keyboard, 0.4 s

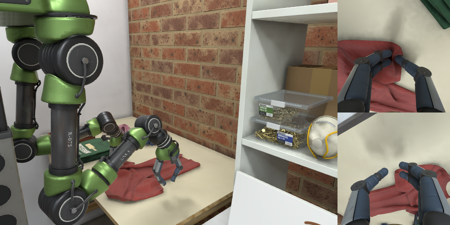R -5 499 848, 1 100 0, -93 1 -38, 23, tips 0 -21 145, 12 20 147, -12 19 146. L -253 569 1145, 1 100 0, 38 -1 93, 7, tips 0 12 145, 12 -13 146, -12 -13 146. Base. Camera 587, 0 27 96, 100 0 0

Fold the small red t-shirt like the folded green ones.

L> a1 f1 s2 x7 thumb 0 -6 0 index 0 6 0 middle 0 7 0
